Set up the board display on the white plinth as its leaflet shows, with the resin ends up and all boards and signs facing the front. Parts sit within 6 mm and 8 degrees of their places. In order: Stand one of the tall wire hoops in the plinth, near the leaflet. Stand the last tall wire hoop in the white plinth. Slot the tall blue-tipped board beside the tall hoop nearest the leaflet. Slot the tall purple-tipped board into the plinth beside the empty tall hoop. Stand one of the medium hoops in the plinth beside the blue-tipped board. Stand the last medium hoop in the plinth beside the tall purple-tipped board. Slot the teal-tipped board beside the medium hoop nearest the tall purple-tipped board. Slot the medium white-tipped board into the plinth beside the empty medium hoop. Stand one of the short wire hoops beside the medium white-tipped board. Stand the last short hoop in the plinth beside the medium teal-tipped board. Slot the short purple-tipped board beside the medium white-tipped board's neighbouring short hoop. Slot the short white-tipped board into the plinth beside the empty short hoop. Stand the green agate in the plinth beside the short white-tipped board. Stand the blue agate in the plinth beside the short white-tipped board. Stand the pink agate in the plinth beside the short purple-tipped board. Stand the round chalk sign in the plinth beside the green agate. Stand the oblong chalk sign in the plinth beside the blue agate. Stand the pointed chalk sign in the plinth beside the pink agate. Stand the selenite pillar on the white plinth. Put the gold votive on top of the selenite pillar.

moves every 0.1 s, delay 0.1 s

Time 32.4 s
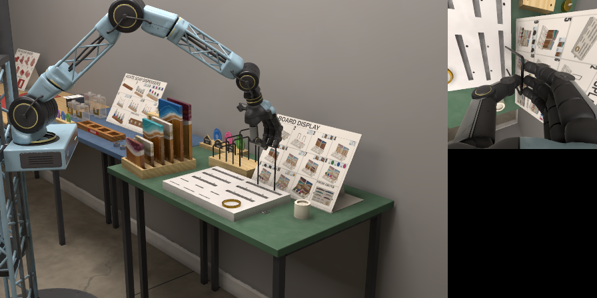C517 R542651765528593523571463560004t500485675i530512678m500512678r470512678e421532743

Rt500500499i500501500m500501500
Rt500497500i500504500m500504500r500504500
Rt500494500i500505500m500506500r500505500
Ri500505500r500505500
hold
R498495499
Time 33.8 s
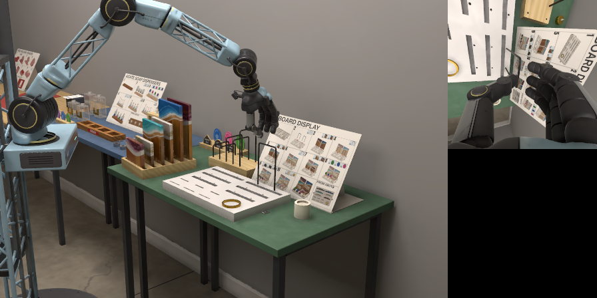C517 R538638767526593527563463569016t500479675i530518678m500519678r470518678e415526742

R496495523500481501500
R497497523500481501500
R498499523500481500500
R498499523500481500500
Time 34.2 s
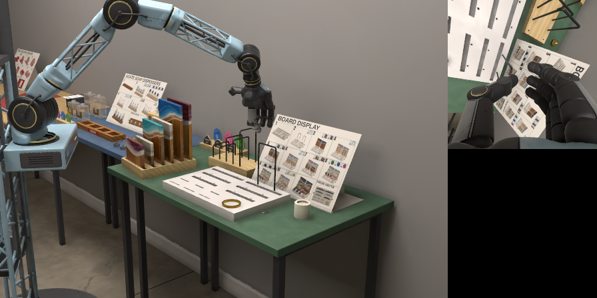C517 R536636777517593532542464583016t500479675i530518678m500519678r470518678e417529741

R497500523500481500500
R498501523500482500500
R498500524500482500500
R498501524500481500500
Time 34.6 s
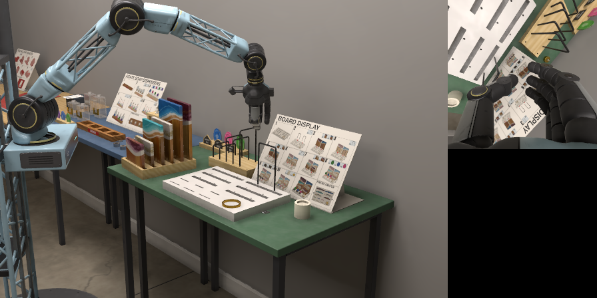C517 R534636786508593535518464592016t500479675i530518678m500519678r470518678e422533741

R498501525500481500500
R498502524500482500500
R498502525500481500500
R497503525500481501500
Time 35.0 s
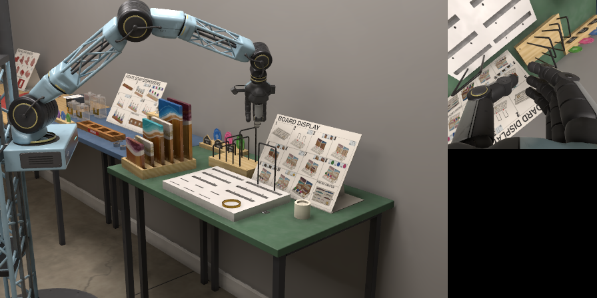C517 R533636797499594535492465593016t500479675i530518678m500519678r470518678e427539744

R498503525500481501500
R497503526500482500500
R497504527500482500500
R497505527500482500500
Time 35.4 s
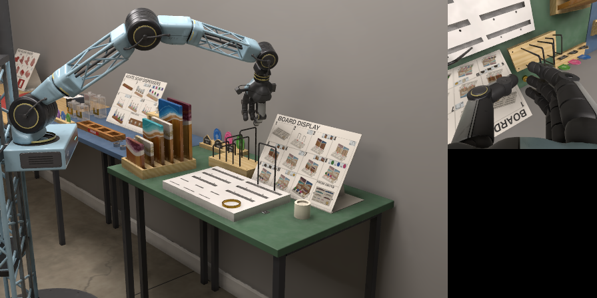C517 R532637807489594533467465588016t500479675i530518678m500519678r470518678e433546749

R497506527500482500500
R497507526499484500500
R496507525499486500500
R496509521500491500500
